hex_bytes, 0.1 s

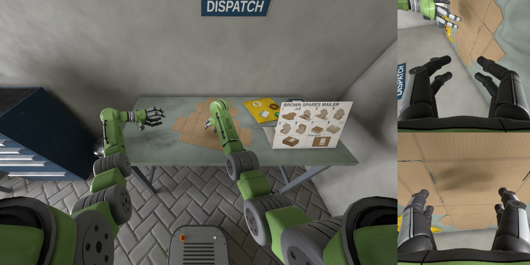R 123 666 602, 8 94 33, -97 0 25, 126, tips 18 -74 147, 18 74 147, -18 74 147, -18 -74 147. L -232 565 592, 82 41 41, -44 90 0, 48, tips 18 32 146, 18 -32 147, -18 -32 147, -18 32 147. Base. Head 0 50. Camera 743, 0 77 64, 100 0 0

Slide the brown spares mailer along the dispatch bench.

8198128A48108387FA0008008008008008008008008008008008008008008008008008008009E1800800800800800800800800800800800800800800800800800
